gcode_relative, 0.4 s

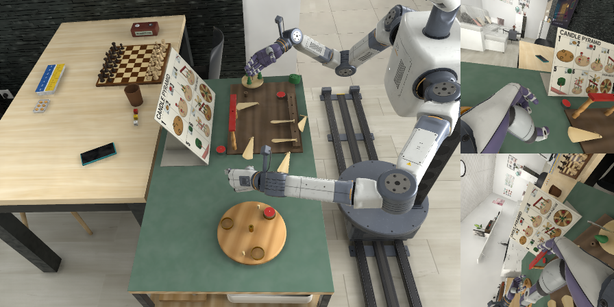R 607 -141 222, 18 98 12, 92 -12 -38, 96, tips 15 -12 123, 21 106 124, 4 106 125, -13 107 122, -28 104 102. L 692 285 98, 9 -76 -64, -99 -12 1, 34, tips 15 -13 125, 15 -80 126, 6 -43 74, -10 -40 66, -21 -39 59. Base. Camera 612 1034 1084, 9 -64 -77, -100 -3 -9

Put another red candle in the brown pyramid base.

T2 G91 G1 X56.3 Y-80.1 Z-15.5 A-0.1 B-0.1 C-4.1 S34.2
